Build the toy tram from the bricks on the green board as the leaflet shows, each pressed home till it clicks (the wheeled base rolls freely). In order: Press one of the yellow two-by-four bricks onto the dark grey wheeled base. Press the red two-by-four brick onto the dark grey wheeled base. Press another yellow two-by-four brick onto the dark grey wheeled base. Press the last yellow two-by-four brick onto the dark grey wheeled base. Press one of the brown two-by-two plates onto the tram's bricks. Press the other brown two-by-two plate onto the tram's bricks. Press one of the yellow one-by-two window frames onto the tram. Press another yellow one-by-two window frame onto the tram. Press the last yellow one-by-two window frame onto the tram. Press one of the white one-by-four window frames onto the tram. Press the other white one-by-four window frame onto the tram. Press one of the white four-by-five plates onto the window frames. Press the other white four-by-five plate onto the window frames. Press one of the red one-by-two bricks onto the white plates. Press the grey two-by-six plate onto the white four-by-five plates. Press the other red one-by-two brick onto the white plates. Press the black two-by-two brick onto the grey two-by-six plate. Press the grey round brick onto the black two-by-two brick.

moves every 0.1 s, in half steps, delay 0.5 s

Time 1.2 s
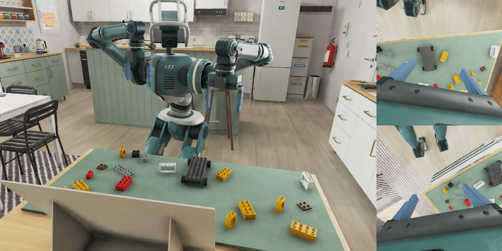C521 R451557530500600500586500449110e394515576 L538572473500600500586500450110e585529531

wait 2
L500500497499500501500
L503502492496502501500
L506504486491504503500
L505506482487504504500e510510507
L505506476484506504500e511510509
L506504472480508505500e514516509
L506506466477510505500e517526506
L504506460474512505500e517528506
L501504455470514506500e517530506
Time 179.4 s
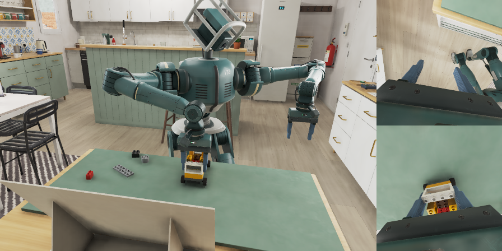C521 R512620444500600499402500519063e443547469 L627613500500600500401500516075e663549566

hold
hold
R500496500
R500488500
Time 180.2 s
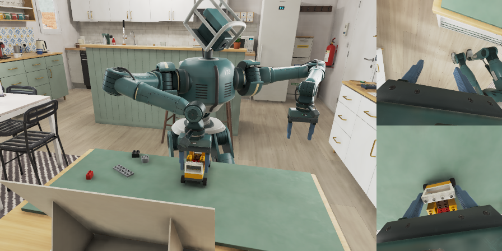C521 R512620445500600499402500519075e443547469 L627613500500600500401500516075e663549566

R482462490
R462476481500496500500
R440490472500490500503
R424504464500486500500e456508526
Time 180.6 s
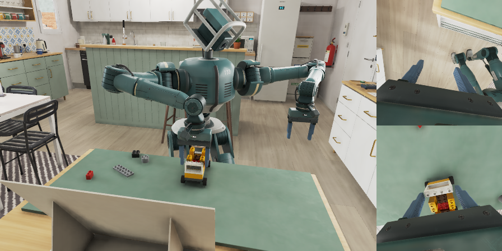C521 R512612445500600499402501519075e443544470 L627613500500600500401500516075e663549566

R412514457501480501500
R408518455500476500500
R405522455499476501500
R403522454499476501500
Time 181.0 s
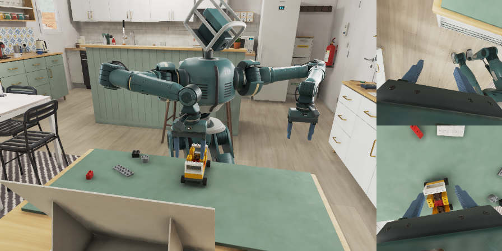C521 R506605442501600499401501517075e439542472 L627613500500600500401500516075e663549566

R403522454500476503500
R405522455500474503500
R403524454499474501500e484512512
R405524455500476500500e487510512
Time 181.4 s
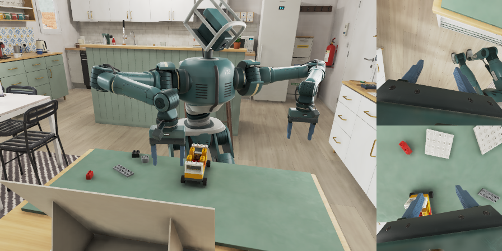C521 R487608433501600500400501502078e429546478 L627613500500600500401500516075e663549566

R412528457500478500500e494510506
R420534463499482501500
R441538470499488501500
R462544484
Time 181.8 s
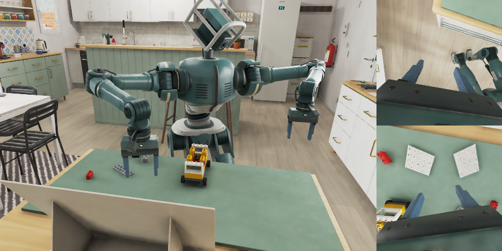C521 R466613423500600500401500483078e423550483 L627613500500600500401500516075e663549566

R483540491
R494530497
R499516499
R500508500
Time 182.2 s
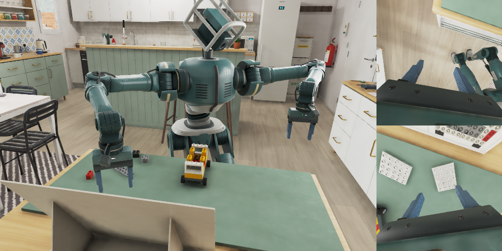C521 R448620415501600500405501469078e421553484 L627613500500600500401500516075e663549566

hold
hold
hold
hold
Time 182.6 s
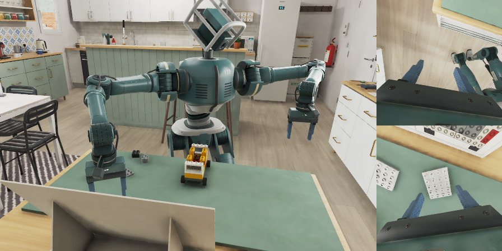C521 R445627413500600500405500468078e422556482 L627613500500600500401500516075e663549566

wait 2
R500504500
R501510501
R503518500500502500500
R503524500
R500522500
R500514500
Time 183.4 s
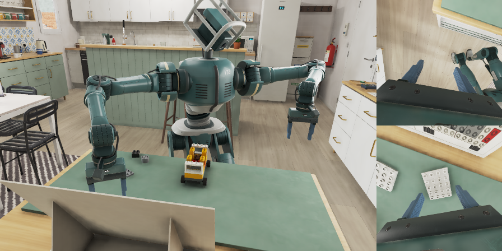C521 R445628413500600500405500468078e422556482 L627613500500600500401500516075e663549566

R500506500
hold
hold
R500500500500500500474
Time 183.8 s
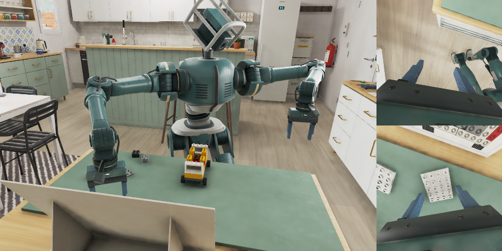C521 R445631413500600500405500469078e423557482 L627613500500600500401500516075e663549566

hold
hold
hold
hold
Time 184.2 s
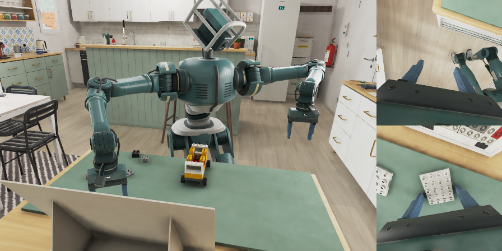C521 R445633413500600500405500469078e423558482 L627613500500600500401500516075e663549566

hold
hold
hold
R500492500
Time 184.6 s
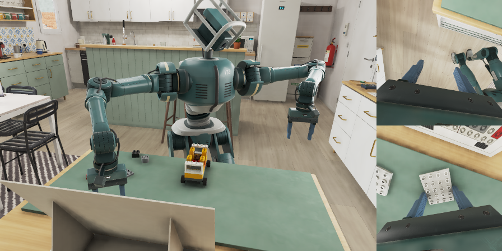C521 R445633413500600500405500469063e423558482 L627613500500600500401500516075e663549566

R503480503
R513464510500502500500
R526454522
R546450539500506500500
R565454554500512500500
R578460564501516499500
R582464568503518500500e496484507
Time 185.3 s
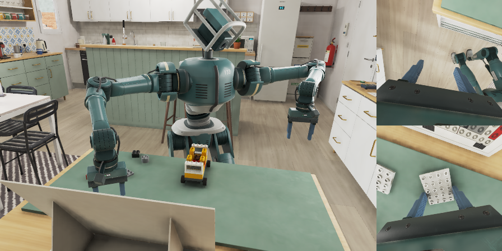C521 R446630413500600500405500469063e422557482 L627613500500600500401500516075e663549566

R583468570503520500500e500482503
R585470568501520499500e506482497
R583472570501520499500e510480493
R583470570501520499500e517480486
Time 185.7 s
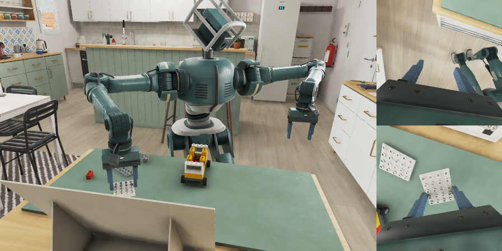C521 R457620422500600499403500475063e419554486 L627613500500600500401500516075e663549566

R583470570501520499500
R585470568501520499500
R586470570501520499500
R585470571501520499500
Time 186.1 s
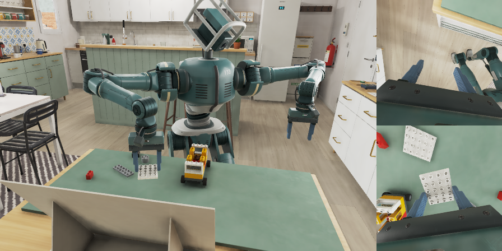C521 R474613437500600499401500489063e419551487 L627613500500600500401500516075e663549566

R583472570501518499500e554462467
R581476567503516500500
R572488558503512500500
R560502548501508499500
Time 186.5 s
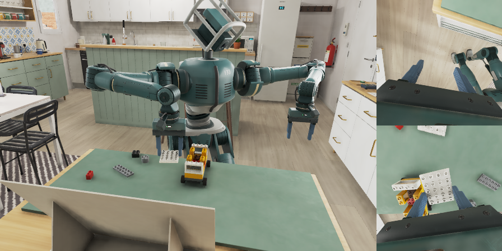C521 R492607452500600499400500504063e423546483 L627613500500600500401500516075e663550566

R540518533
R522530520
R510532510
R503524503
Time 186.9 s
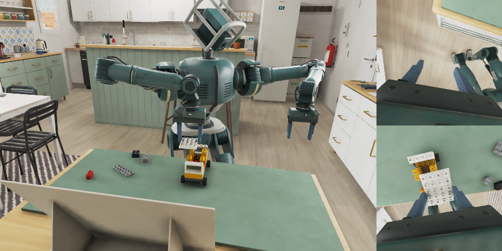C521 R510601467499600500401499517063e434539476 L627613500500600500401500516075e663549566

R500512500
hold
hold
hold
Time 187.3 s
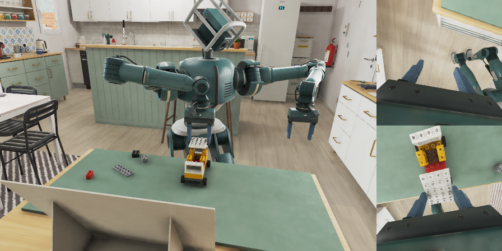C521 R517606473500600500402500519063e443538472 L627613500500600500401500516075e663549566

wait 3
R499504499499500501500
R496510498
R497510500499500501500
R500508500
R503506500500498500500
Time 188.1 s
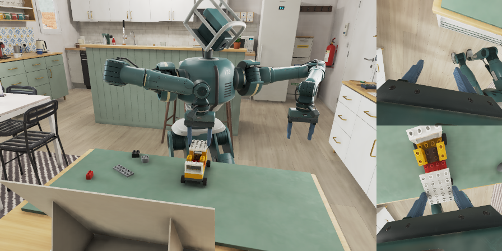C521 R517608473500600500402500519063e444539471 L627613500500600500401500516075e663549566

hold
R500504500500500500500
R499504501500502500500
hold
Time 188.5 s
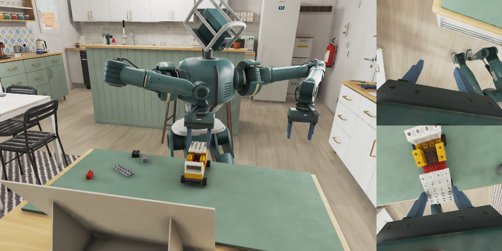C521 R517609473499600499402499519063e444539471 L627613500500600500401500516075e663549566

R500506500500500500500
R501514499
R500520500
R500528500e504506496
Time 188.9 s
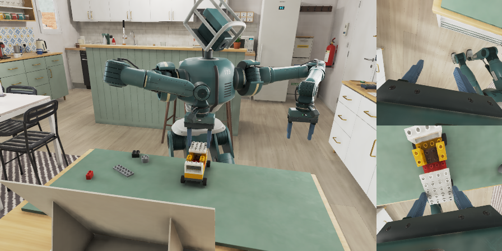C521 R517610473499600499402499519063e444540470 L627613500500600500401500516075e663549566

R500532500
R500530500
R500526500
R500518500
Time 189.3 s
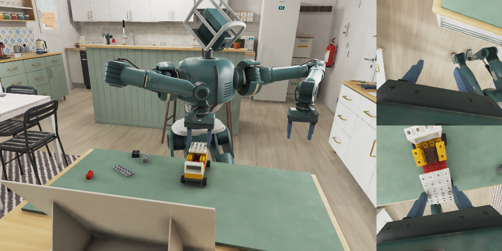C521 R517610473499600499402499519063e444540470 L627613501500600500401500516075e663549566

R500508500
R500504500
R501500501
hold
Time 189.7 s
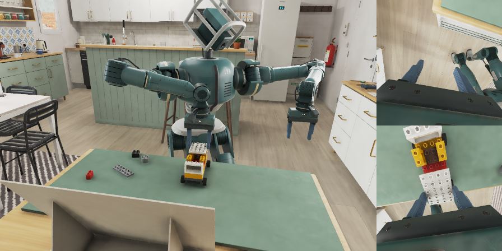C521 R517611473499600498402499519063e445539470 L627613501500600499401500516075e663549565

hold
hold
hold
hold
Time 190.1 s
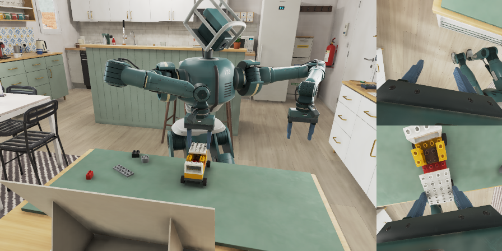C521 R517611472499600498402499519063e445540470 L627613500500600500401500516075e663549566

R500500500500498500512
hold
hold
R500500500503500500500
R500496500
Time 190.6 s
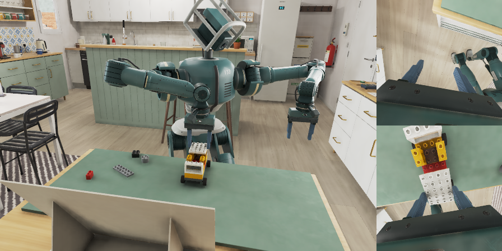C521 R517611473499600498402499519063e445539470 L627613500500600500401500516075e663549566

R500488500
R497476497
R495462491
R489460480500494500500
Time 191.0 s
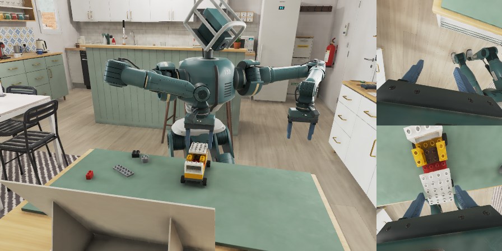C521 R517611473499600498402499518075e445539470 L627613500500600500401500516075e663549566

R480468461500488500500
R467480443500478500503
R459492428500464500500
R454504417499452501500
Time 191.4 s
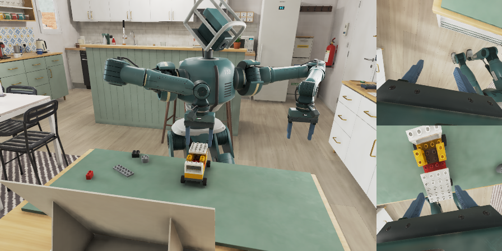C521 R517607472499600499402499518075e444539471 L627613500500600500401500516075e663549566

R450512410499444501500e476522509
R447518404500440500500e480518508
R447522404500438500500
R447526404499436501500
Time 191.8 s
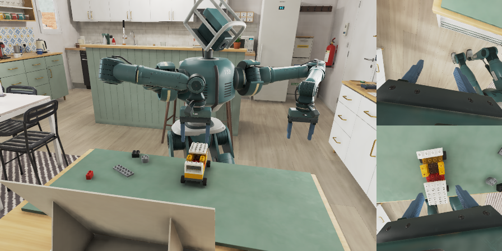C521 R511601463499600499400499506078e439538473 L627613500500600500401500516075e663549566

R446528405499436501500
R447530407500438500500
R450536410500438500500
R455542416499444501500
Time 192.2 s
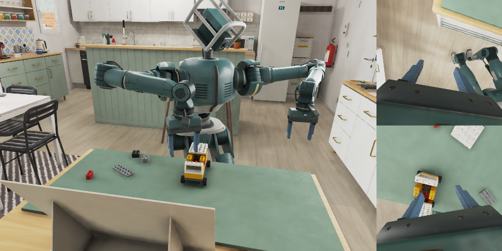C521 R501604444500600500406500466078e434543475 L627613500500600500401500516075e663549566

R461548424497456500500
R470554443497468500500
R482558464499482501500
R493552481499492501500
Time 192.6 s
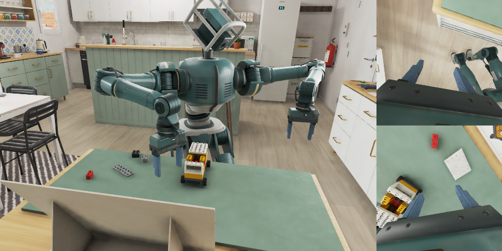C521 R489610424500600501431501427078e434548474 L627613500500600500401500516075e663549566

R497538491
R499520499
hold
R501502501
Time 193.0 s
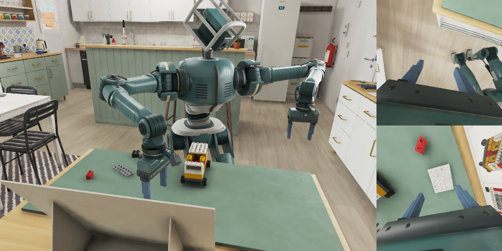C521 R481620410500600500455500411078e438554470 L627613500500600500401500516075e663549566

hold
hold
hold
hold
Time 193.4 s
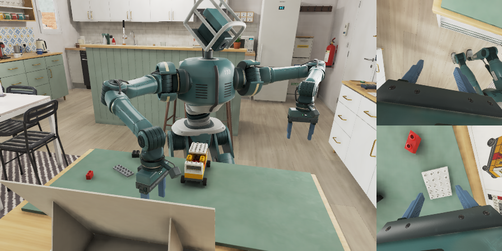C521 R480627408500600500457500410078e440557469 L627613500500600500401500516075e663549566

hold
R500504500
R500512497
R500520497501502499500
R500524500
R500522500
R500516500
hold
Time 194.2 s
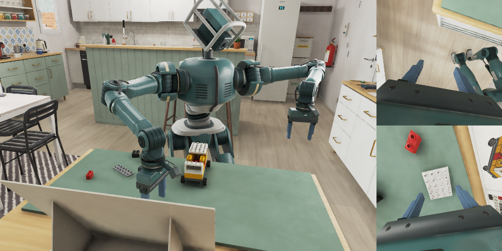C521 R481628408500600500457500410078e440558469 L627613500500600500401500516075e663549566

hold
R500500500500500500474
hold
hold
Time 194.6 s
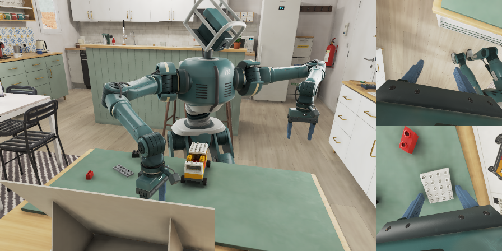C521 R480632408500600500456501410078e441560469 L627613500500600500401500516075e663549566

hold
hold
hold
R500492500
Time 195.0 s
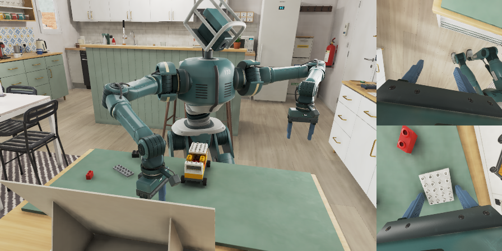C521 R481633408500600500456500410072e441560469 L627613500500600500401500516075e663549566

R501480501e497486503
R506464506500494500500e496474504
R508452512500486500500e493476504
R518448522500470500500e486476511
R525446529500454500500
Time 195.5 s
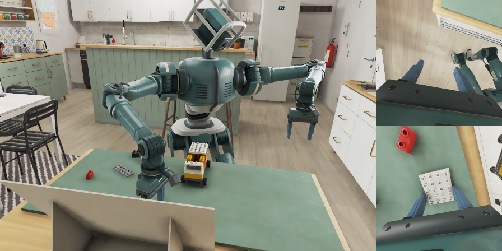C521 R480633408500600500456500410063e441560469 L627613500500600500401500516075e663549566

R529450536500442500500
R532454539500436500500
R534458542500434500500
R533462543501434501500
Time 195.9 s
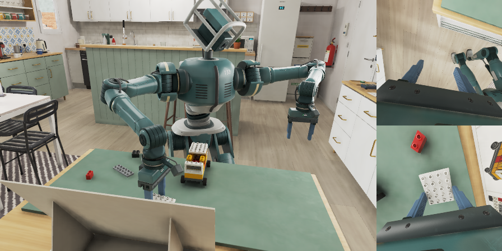C521 R482625409500600500463500407063e440556469 L627613500500600500401500516075e663549566

R534464545501432501500
R536466546501432499500
R539466546501434499500
R539468546500434500500e506482500
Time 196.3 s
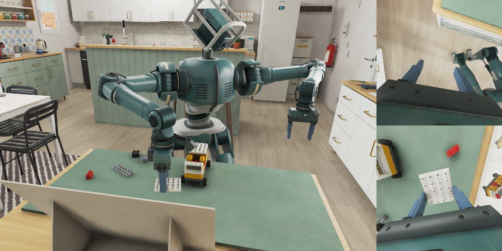C521 R488615417500600499506499400063e437552471 L627613500500600500401500516075e663549566

R538470549500432500500e506482500
R538472549500432500500e507486499
R537478548501438501500e510490496
R537484545501446501500e516490493
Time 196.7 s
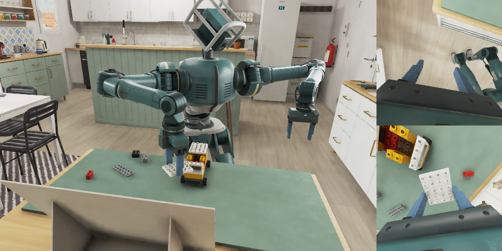C521 R496607427501600500554499416063e436549472 L627613500500600500401500516075e663549566

R534494542500458500500
R530506537500470500500
R521524527501482499500
R512536516501490499500
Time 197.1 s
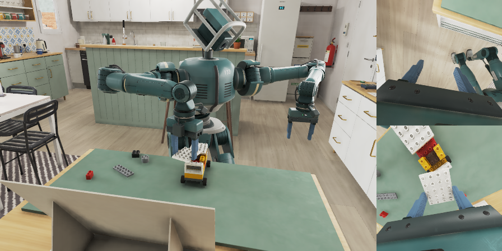C521 R504601437500600499588499452063e437546472 L627613500500600500401500516075e663549566

R504534504
R501524501
R500512500
hold
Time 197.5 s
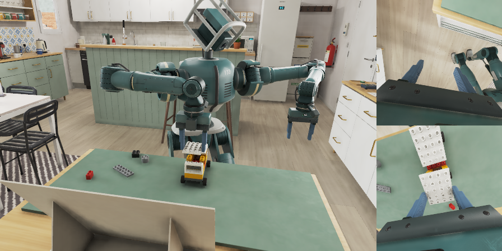C521 R511600446500600499598500478063e440545471 L627613500500600500401500516075e663549566

hold
hold
hold
hold
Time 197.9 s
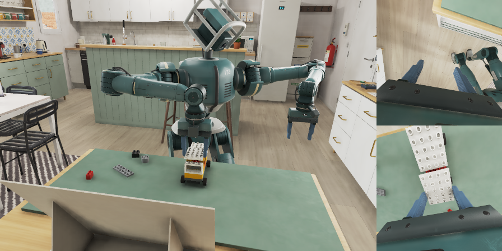C521 R512607447500600500598500481063e441547470 L627613500500600500401500516075e663549566

hold
R500502500
R500504500
R501510501
R501514501
R500510503
R498506504500502500500
R498504504
R500506500
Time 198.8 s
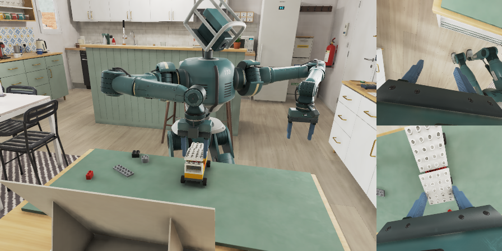C521 R512607447500600500598500481063e441548470 L627613500500600500401500516075e663549566

R503504500500498500500
R504502499500496500500
R501504499500500500500
R497504500
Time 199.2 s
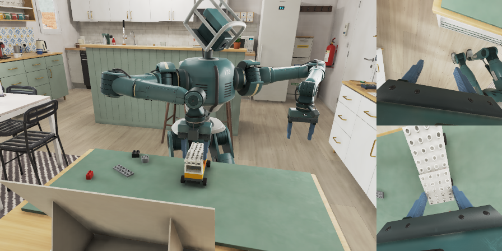C521 R512609448500600500598500480063e440549470 L627613500500600500401500516075e663549566

R499506501
R500508500
R500514500
R499522499
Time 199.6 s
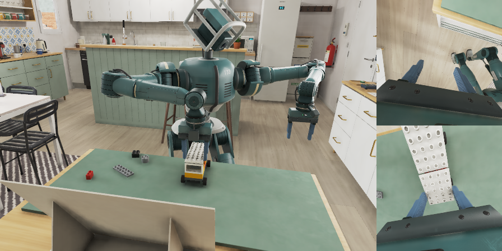C521 R512610448500600500598500481063e441549470 L627613500500600500401500516075e663549566

R499530499
R500536500
hold
hold
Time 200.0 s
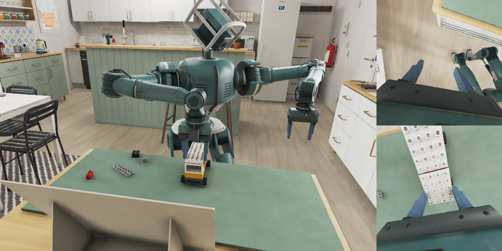C521 R512610448500600500598500480063e441549470 L627613500500600500401500516075e663549566

R499526501
R499518501
R499512501
R500510503
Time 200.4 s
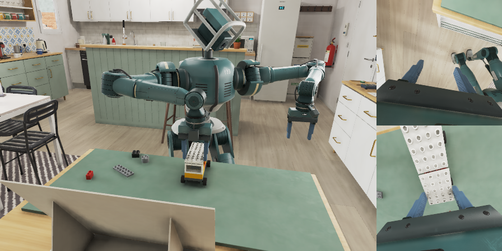C521 R512610447500600499598500480063e441549470 L627613501500600499401500516075e663549565

R500508503
hold
hold
R500506500
